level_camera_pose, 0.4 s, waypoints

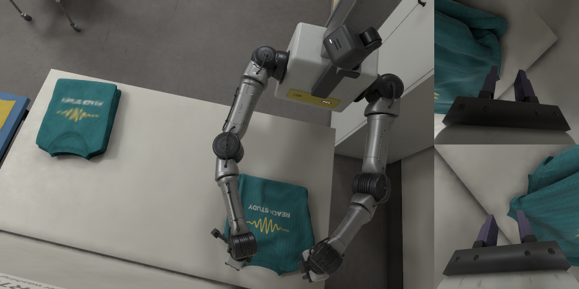R 103 1067 -59, -5 96 -27, 45 26 85, 38. L 359 1064 -99, -6 96 -28, 17 -26 -95, 34. Base. Camera 1138, 3 94 34, 100 -3 0
R526767235495596473545526585038 L590766225494596472517474405034 B500500500

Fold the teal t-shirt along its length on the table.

R526778235495597477544523587038 L590778225497597476521478405034
